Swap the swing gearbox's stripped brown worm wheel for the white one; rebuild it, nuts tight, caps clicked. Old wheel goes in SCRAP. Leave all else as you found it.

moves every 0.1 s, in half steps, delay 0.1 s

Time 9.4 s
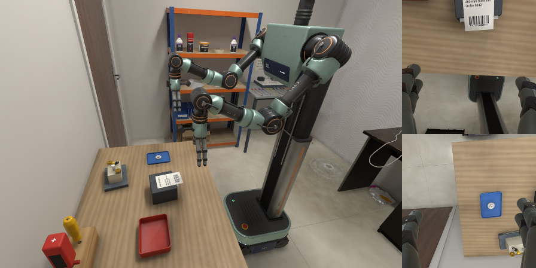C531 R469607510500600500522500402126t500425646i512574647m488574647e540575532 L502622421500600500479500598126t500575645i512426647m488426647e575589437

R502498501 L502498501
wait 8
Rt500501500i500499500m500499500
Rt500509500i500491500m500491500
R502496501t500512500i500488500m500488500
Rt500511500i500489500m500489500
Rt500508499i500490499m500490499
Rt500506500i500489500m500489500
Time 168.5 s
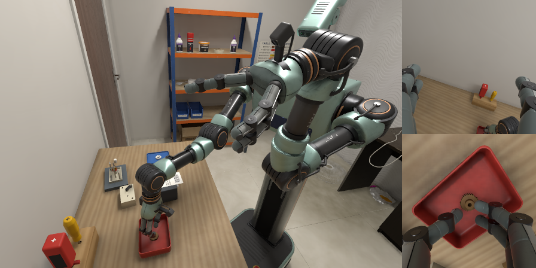C531 R462664364497600493463493407016t500483646i512516647m488516647e517605428 L504528322413531460455488589126t500575645i512426647m488426647e563588360

R443470571500512500500
R433478586501514498500
R431480592500514500500
R439482593500514500500
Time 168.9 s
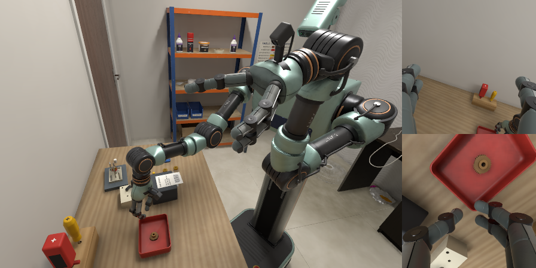C531 R448659380497600494454493411016t500483646i512516647m488516647e510608437 L504528322413531460455488589126t500575645i512426647m488426647e563588360

R452488600500514500500
R464492606500514500500
R476494608500514500500
R487498612500514500500
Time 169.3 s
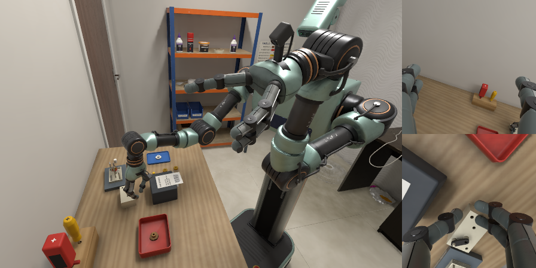C531 R440658402496600494446493416016t500483646i512516647m488516647e506614451 L504528322413531460455488589126t500575645i512426647m488426647e563588360

R496502613500514500500
R504506612503514499500
R510506610503514499500
R514508609500512500500
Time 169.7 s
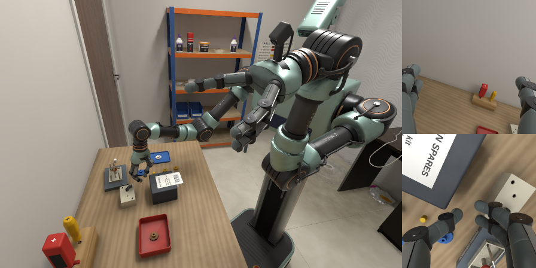C531 R440659425496600495437493422016t500483646i512516647m488516647e506621472 L504528322413531460455488589126t500575645i512426647m488426647e563588360

R516508610500512500500
R515508614500512500500
R513508611500512500500
R515508614501512498500
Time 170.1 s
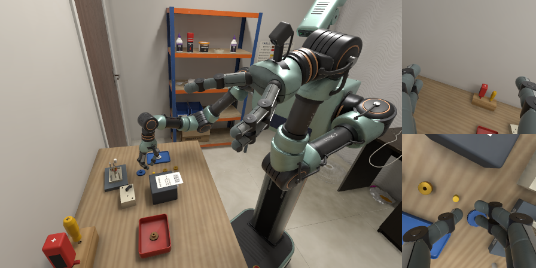C531 R442661449494600495431493428016t500483646i512516647m488516647e508621498 L504528322413531460455488589126t500575645i512426647m488426647e563588360

R516508610501514498500
R516508610500514500500
R516510603498512499500
R513514588498510499500
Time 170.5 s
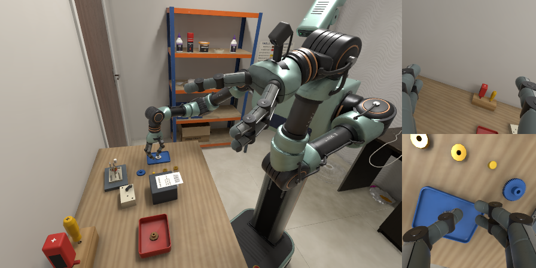C531 R445664472495600496424493435016t500483646i512516647m488516647e510607526 L504528323413531460455488589126t500575645i512426647m488426647e563588360

R509520558500506500500
R507520534
hold
R503500503
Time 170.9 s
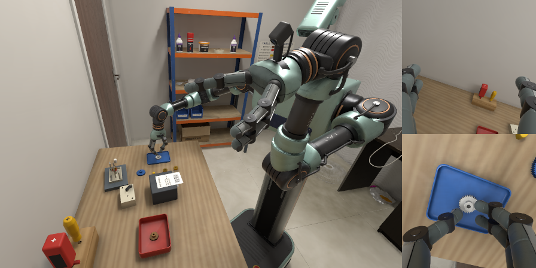C531 R446667480494600496423493437016t500483646i512516647m488516647e510599533 L504528322414531460455488589126t500575645i512426647m488426647e563588360

hold
hold
hold
hold
hold
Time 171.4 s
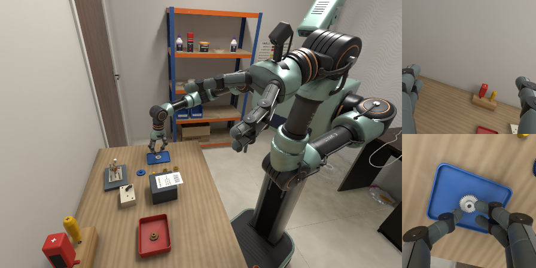C531 R446667480495600496423493437016t500483646i512516647m488516647e510599533 L504528322414531460455488589126t500575645i512426647m488426647e563588360

hold
R505508498
R505520498
R505526498
R503522499
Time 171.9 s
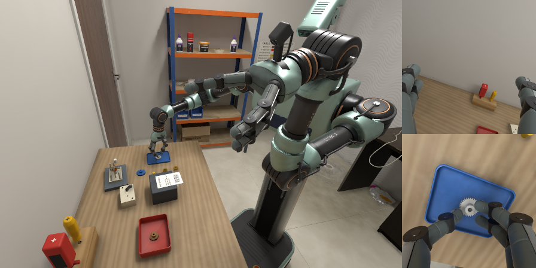C531 R446671480495600496423493437016t500483646i512516647m488516647e512603531 L504528322414531460455488589126t500575645i512426647m488426647e563588360

R503514499
hold
hold
Rt500505500i500495500m500495500
Rt500506500i500494500m500494500
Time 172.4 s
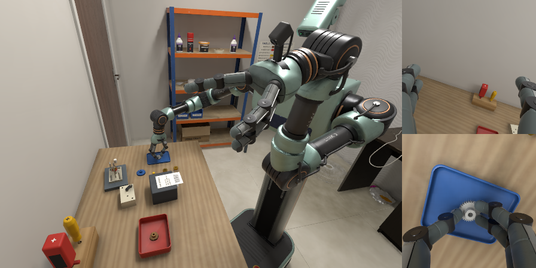C531 R446673480494600496423493437015t500484646i512515647m488515647e512605530 L504528322414531460455488589126t500575645i512426647m488426647e563588360

Rt500506500
R504498501t500501499i500499499m500494499
Rt500504498i500495498m500497499
Rt500506497i500495497m500495497
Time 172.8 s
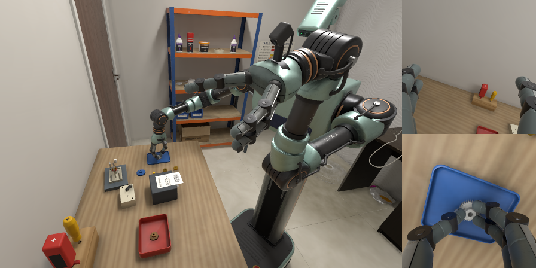C531 R446673480494600496423493437008t500486646i512512647m488511647e512604530 L504528322414531460455488589126t500575645i512426647m488426647e563588360

Rt500505498i500497499m500497498
hold
hold
R502480501i500498500m500495499
